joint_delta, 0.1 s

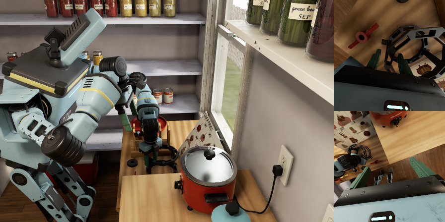R joints 115 47 -58 115 -86 115 -113, 443 -234 490, 26 0 -97, 0 -100 0, 110. L joints 100 11 -106 83 -98 71 -148, 477 18 112, -1 0 -100, 67 74 -1, 46. Torso joints 456. Base. Camera 638 -1146 1004, -6 89 -46, 100 8 1

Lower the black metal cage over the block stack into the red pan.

L499500500501499500504500 B500500500
